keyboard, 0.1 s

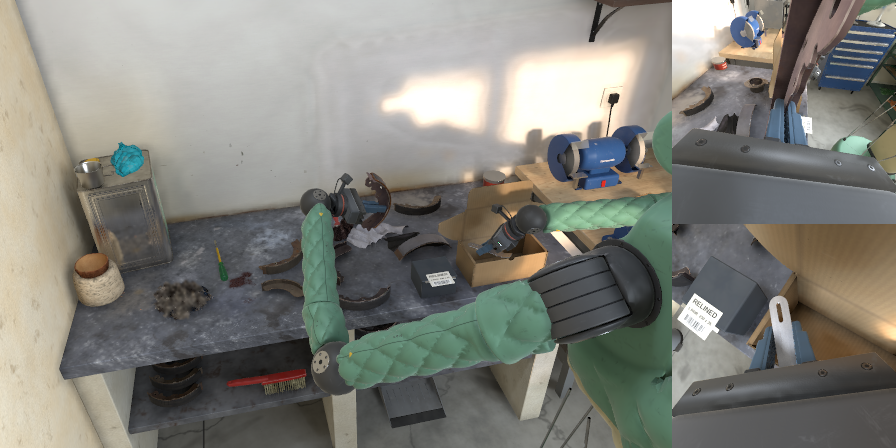R 439 1087 1417, -52 78 35, 56 0 83, 23. L 103 880 1364, 92 28 29, 25 16 -95, 3. Base. Camera 1209, -2 57 82, 100 4 0

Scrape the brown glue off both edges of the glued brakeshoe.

R> a8 r22 q1 l1 x22 L> d7 f1 w2 x3
